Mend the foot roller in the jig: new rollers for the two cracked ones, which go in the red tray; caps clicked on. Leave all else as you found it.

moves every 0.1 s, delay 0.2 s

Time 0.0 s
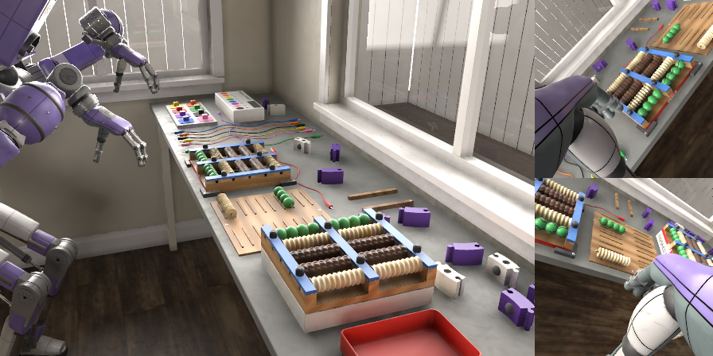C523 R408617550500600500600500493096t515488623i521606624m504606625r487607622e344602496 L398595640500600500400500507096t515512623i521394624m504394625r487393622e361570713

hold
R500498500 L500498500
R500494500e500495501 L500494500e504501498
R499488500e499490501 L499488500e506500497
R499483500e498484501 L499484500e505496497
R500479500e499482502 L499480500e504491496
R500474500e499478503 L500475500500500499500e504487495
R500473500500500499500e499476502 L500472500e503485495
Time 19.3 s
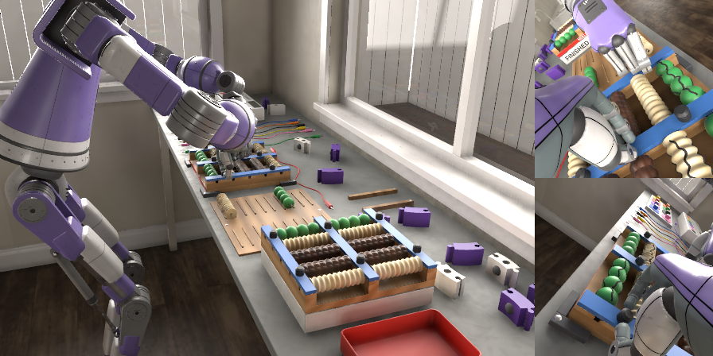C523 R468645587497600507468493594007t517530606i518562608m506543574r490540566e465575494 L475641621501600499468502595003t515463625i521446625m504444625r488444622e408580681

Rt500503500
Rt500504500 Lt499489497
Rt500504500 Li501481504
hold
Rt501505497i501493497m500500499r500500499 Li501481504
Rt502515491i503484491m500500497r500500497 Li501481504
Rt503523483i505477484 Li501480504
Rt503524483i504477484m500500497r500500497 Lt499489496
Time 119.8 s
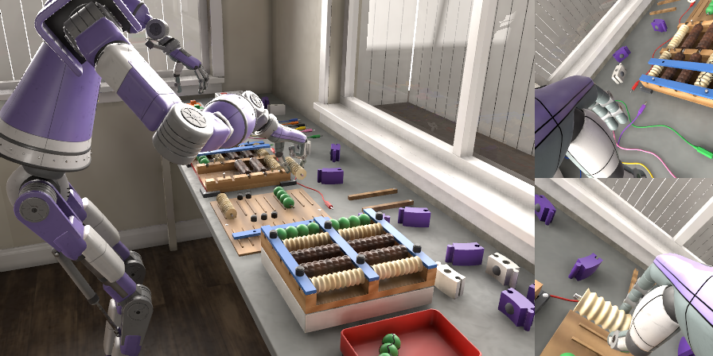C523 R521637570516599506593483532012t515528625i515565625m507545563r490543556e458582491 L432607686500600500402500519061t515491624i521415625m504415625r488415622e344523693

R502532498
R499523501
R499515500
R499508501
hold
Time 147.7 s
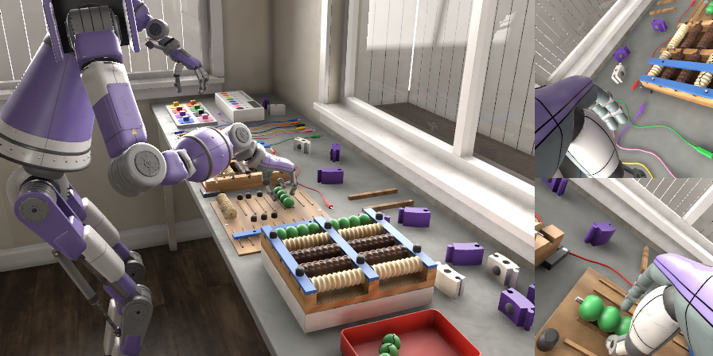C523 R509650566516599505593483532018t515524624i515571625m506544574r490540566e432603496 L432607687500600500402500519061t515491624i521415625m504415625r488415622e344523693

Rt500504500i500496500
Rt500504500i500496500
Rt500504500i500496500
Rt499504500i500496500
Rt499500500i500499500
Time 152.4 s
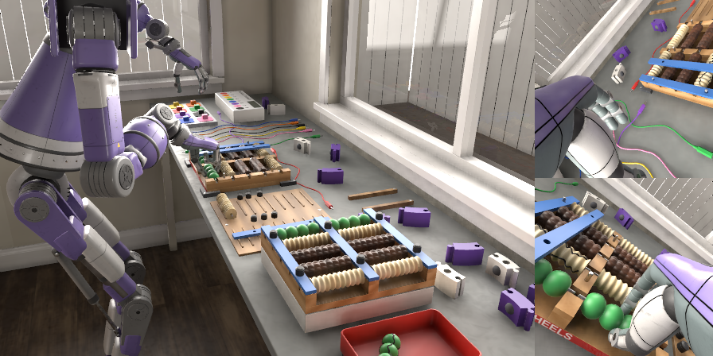C523 R457646599517598505593483532010t515530624i515565625m507545563r490543555e410615515 L432607687500600500402500519061t515491624i521415625m504415625r488415622e344523693

R500479501i500509500m500499506r500499505e505501504
R500478502499498500500r500499505
R501482505499495500500m500500506r500499506
R502487508499489501500m499500506r500499505
R503492510498483501500r500499504
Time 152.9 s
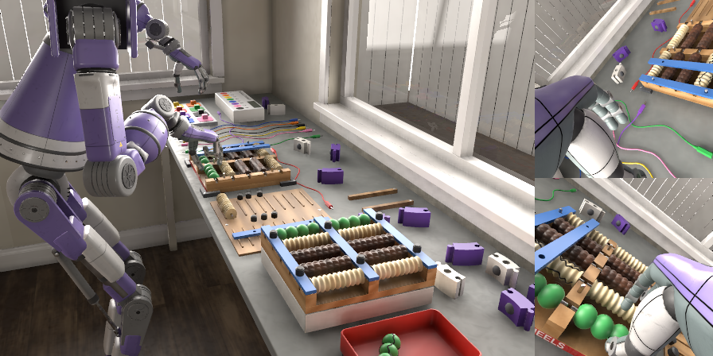C523 R457639600517598505593483534025t515519624i515574625m507544568r490542560e413615517 L432607687500600500402500519061t515491624i521415625m504415625r488415622e344523693

R504496512498480501500
R504498514498480501500m500500501r500500501
R504499516498480501500r500500501
R505499517498480501500e530493502
R505499517498480502500
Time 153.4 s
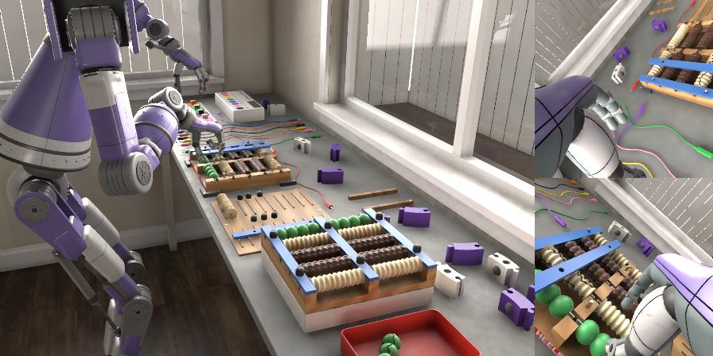C523 R458635606513599507578485560026t515519624i515575625m506544574r490540565e424614516 L432607686500600500402500519061t515491624i521415625m504415625r488415622e344523693

R504500516498480502500
R504500515498480502500
R504500515498480501500
R504500515498481501500
R504500515498480501500
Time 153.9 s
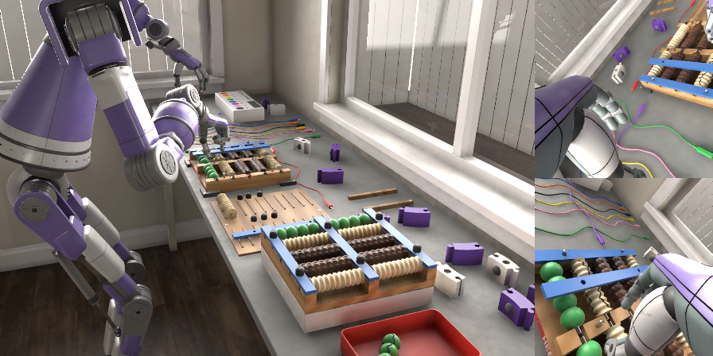C523 R460635614509599506553490585026t515519624i515575625m506544574r490540566e438609519 L432607687500600500402500519061t515491624i521415625m504415625r488415622e344523693

R504499515498480502500
R504500515498480502500
R504500516498480502500
R504500516498481501500
R505500518498481501500
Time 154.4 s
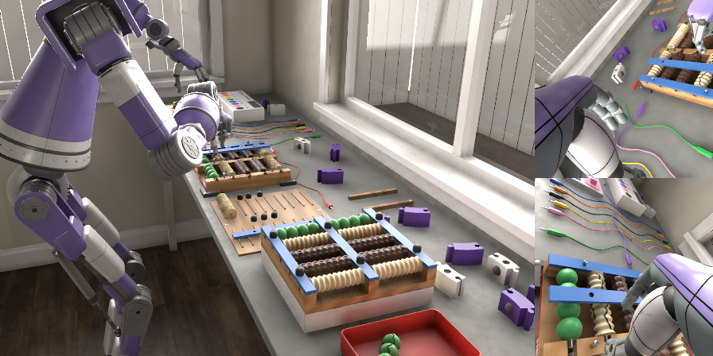C523 R462635622505600504520495598026t515519624i515575625m506544574r490540566e451603524 L432607687500600500402500519061t515491624i521415625m504415625r488415622e344523693

R505500520498481502500
R504500519498481502500
R504501516499481501500
R503502511499482501500
R502502507499484501500
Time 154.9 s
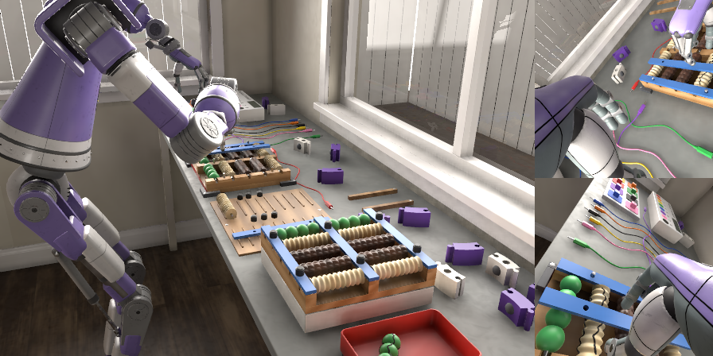C523 R464636631501600501486499599026t515519624i515575625m506544574r490540566e460596535 L432607687500600500402500519061t515491624i521415625m504415625r488415622e344523693

R501501503499490501500
hold
hold
hold
R500505500t500504500i500496500
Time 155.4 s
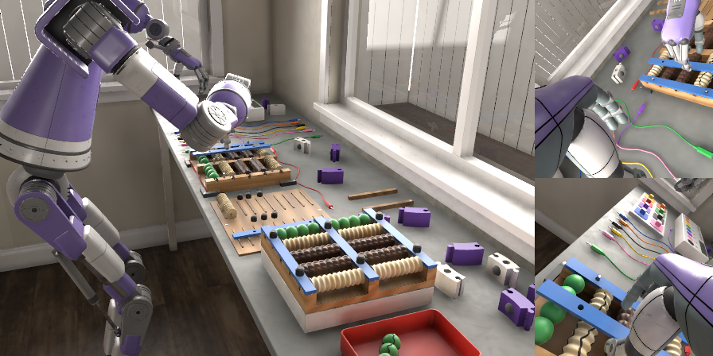C523 R465636634500600500468500595026t515519624i515575625m506544574r490540566e463594540 L432607687500600500402500519061t515491624i521415625m504415625r488415622e344523693

R499509501
R499511501t500504500i500496500
R499509501t500503500i500496500
R500507501t500503500i500496500
R500506500t500503500i500496500
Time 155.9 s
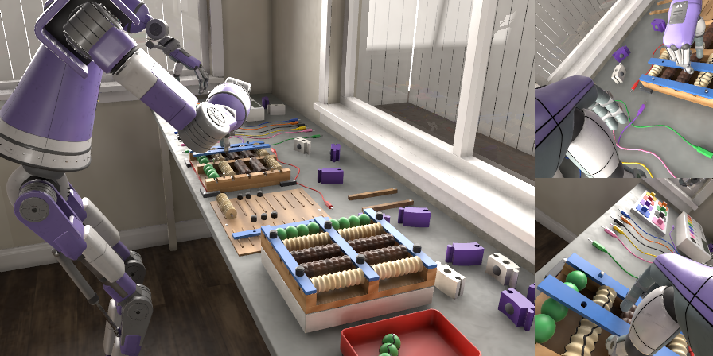C523 R464640634500600500468500595019t515523624i515571625m506544574r490540566e461595540 L432607687500600500402500519061t515491624i521415625m504415625r488415622e344523693

R500505500t500503500i500496500
R500504500t499503500i499496500
Rt499503500i499496500
Rt500503500i500496500
Rt500503500i501495500
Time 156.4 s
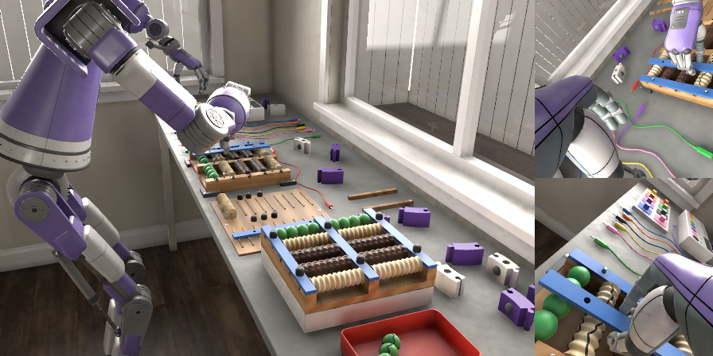C523 R464642634500600500468500595012t515527624i515565625m506544574r490540566e461595540 L432607687500600500402500519061t515491624i521415625m504415625r488415622e344523693

Rt500504500i501495500
Ri500495500
R500499500t500503499i500496499
R500493500t501510497i501489496m500500497r500500497
R500486499t502517494i503483493
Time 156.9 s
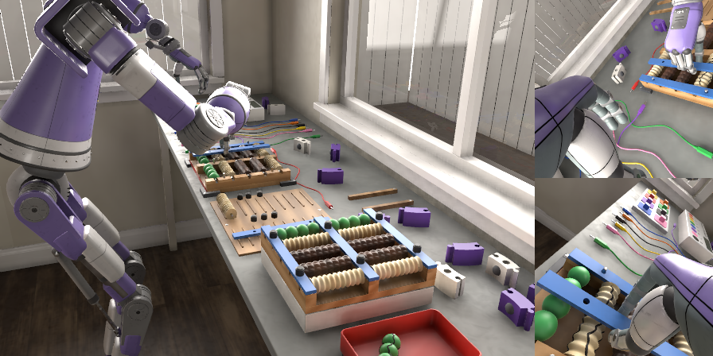C523 R464642634500600500468500595008t515529624i515561626m506544574r490540566e461595540 L432607687500600500402500519061t515491624i521415625m504415625r488415622e344523693

R500479498t502518494m500500497r500500497
R502477494t502519494i503483494m500500497r500500497
R507482481m500500497
R512491465m500500497r500500497
R514497454m500500497r500500497e505494457
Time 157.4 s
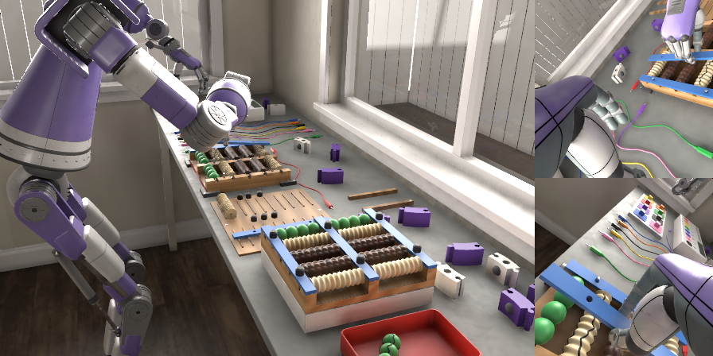C523 R466633631500600500468500595006t515531624i516560625m506544569r490540561e464593537 L432607687500600500402500519061t515491624i521415625m504415625r488415622e344523693

R516499448
R517500447m500500497r500501497
R517501447
R518502448m500500497
R516505451499500500500r500501499
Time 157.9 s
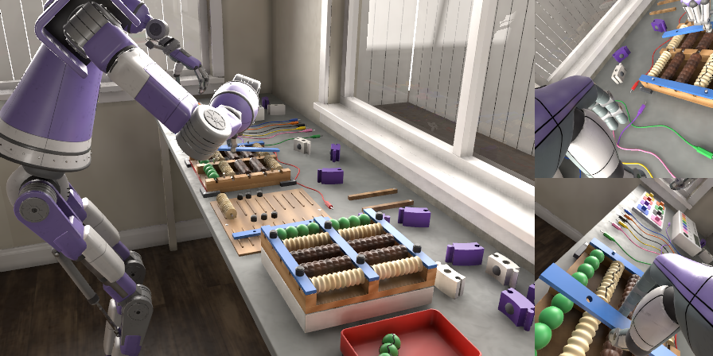C523 R474632605500600501468499595006t515531624i516560625m506544565r490541557e464589513 L432607686500600500402500519061t515491624i521415625m504415625r488415622e344523693

R511514466
R505522484
R501521497
R500513500
R500506500
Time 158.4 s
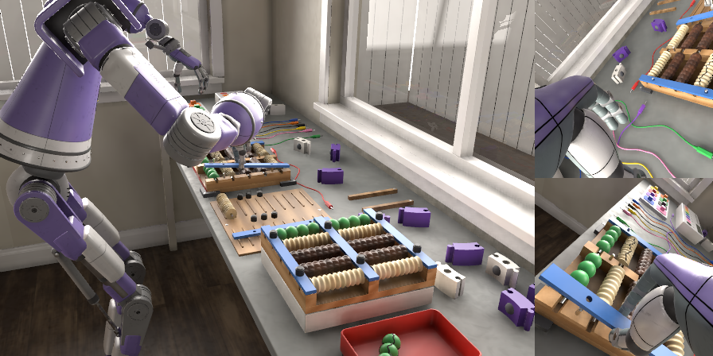C523 R479639591500600500468500595006t515531624i516560625m506544564r490542556e460588502 L432607687500600500402500519061t515491624i521415625m504415625r488415622e344523693

hold
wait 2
R500500501500501500500
R501500501500502500500
hold
R500501501
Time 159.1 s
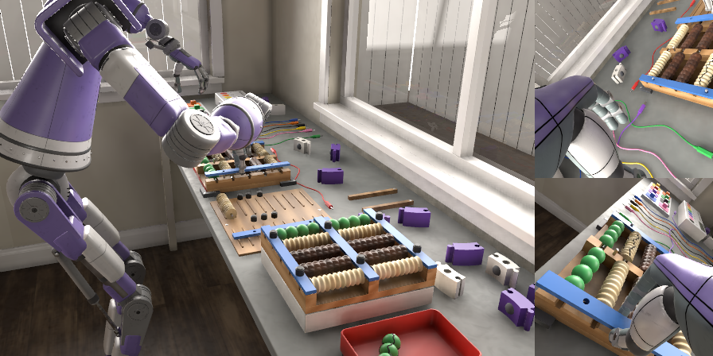C523 R479641591500600500469500595006t515531624i516560625m506544564r490542556e460589502 L432607687500600500402500519061t515491624i521415625m504415625r488415622e344523693

R500502500
R500503500
R500503500
R500503500
hold
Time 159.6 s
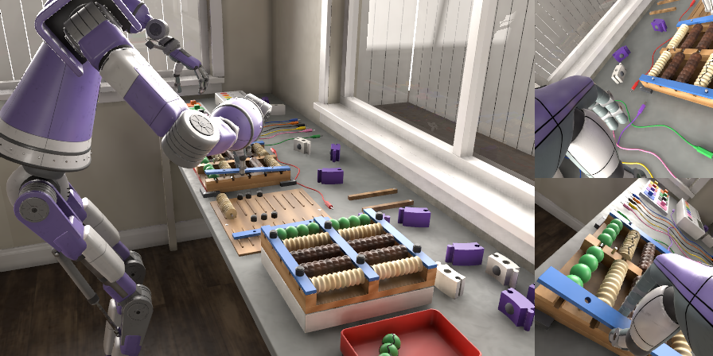C523 R479642591500600500470500595006t515531624i516560625m506544564r490542556e460589503 L432607687500600500402500519061t515491624i521415625m504415625r488415622e344523693

hold
hold
R500502500
R500504499
R500505499
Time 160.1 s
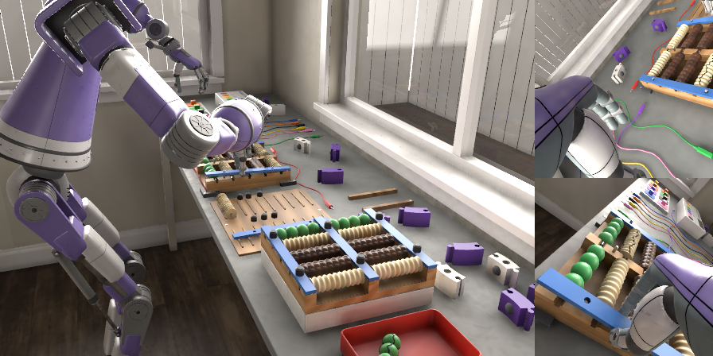C523 R479643591500600500470500595006t515531624i516560625m506544564r490542556e460589503 L432607687500600500402500519061t515491624i521415625m504415625r488415622e344523693

R500504499
R500503500
R500502500
hold
R500501500
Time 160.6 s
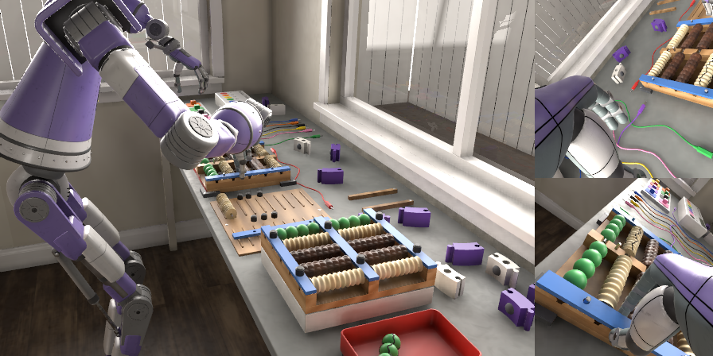C523 R479644591500600500470500595006t515531624i516560625m506544564r490542556e459590503 L432607687500600500402500519061t515491624i521415625m504415625r488415622e344523693

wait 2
Rt502513496i502486495m500501499r500501500
R500500500500501500500t501505499i501495499m500501500
Rt500499500i500501500m500499500r500499500
Rt500499500i500501500m500499501r500499500
Rt500498500i500502500
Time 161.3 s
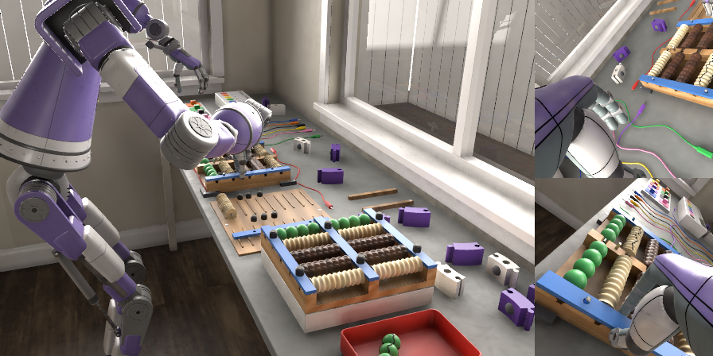C523 R479644591500600500470500595008t515530624i516561626m506545563r490543556e459590503 L432607687500600500402500519061t515491624i521415625m504415625r488415622e344523693

R500497500t500498500i500502500
R500488500t500494500i499507500m500500501r500500502
R500479503t500495500m500500505r500499505
R495478518t500498500m500500504r500499505
R488483535m500498505r500499506
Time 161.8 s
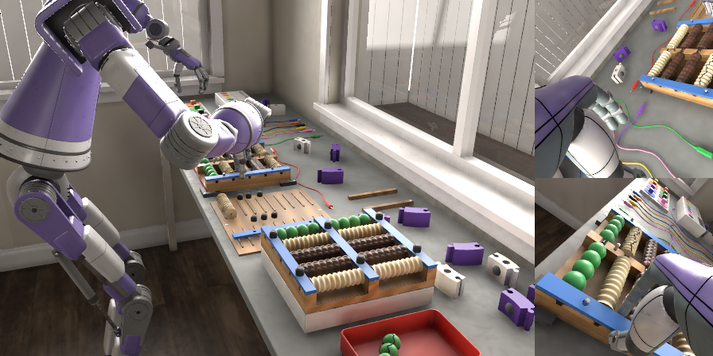C523 R479641591500600500470500596015t515525624i515566626m506544564r490542557e460589502 L432607686500600500402500519061t515491624i521415625m504415625r488415622e344523693

R483490549500499500500m500500506r500499505
R482496555
R482499555r500500502
R482500556m500501502
R482500555501499500500
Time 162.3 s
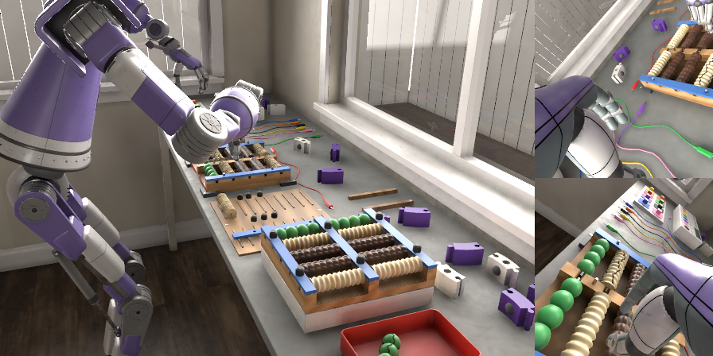C523 R471635615500600500470500595017t515525624i515570626m506543573r490540565e463593522 L432607687500600500402500519061t515491624i521415625m504415625r488415622e344523693

R482500556
R482500557
R483503553500499499500
R487511539
R493519521
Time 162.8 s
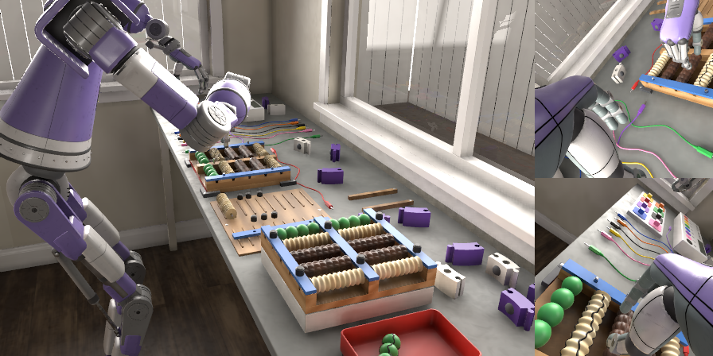C523 R462636640500600500469500595017t515525624i515570626m507544574r490540566e461593549 L432607687500600500402500519061t515491624i521415625m504415625r488415622e344523693

R497521507
R499517502
R500510500
hold
hold
